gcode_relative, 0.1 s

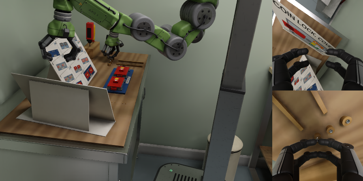R 647 -224 34, 19 -8 -98, 37 93 0, 3, tips 18 -9 131, 18 10 131, -18 6 129, -18 -6 130. L 522 559 265, 11 9 -99, 75 65 14, 45, tips 18 31 131, 18 -30 131, -18 -30 131, -18 29 130. Base. Camera -54 1448 621, 26 -87 -41, -95 -32 6

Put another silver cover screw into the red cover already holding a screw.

T1 G91 G1 X-1.2 Y1.1 Z6.3 A0.1 B-0.1 C1.0 S0.0
T2 G91 G1 X0.0 Y0.0 Z0.0 A0.0 B0.0 C0.0 S44.6
